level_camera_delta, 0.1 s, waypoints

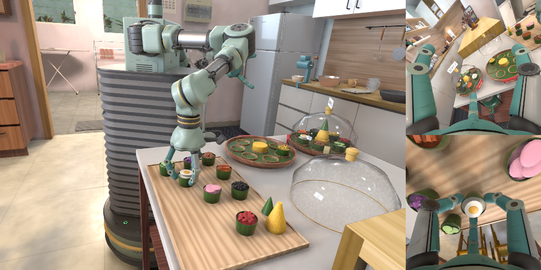R -28 353 618, 0 100 0, -52 0 -85, 46, tips 0 -30 147, 27 16 147, -27 16 147. L 198 112 1151, 40 7 -91, -91 12 -39, 142, tips 0 82 147, 71 -41 147, -71 -41 147. Base. Camera 1110, 2 35 94, 100 -5 0

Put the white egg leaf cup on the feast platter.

R500445500499500499482t500507498i492495497m508495497 L500500500500500500500 B501500500
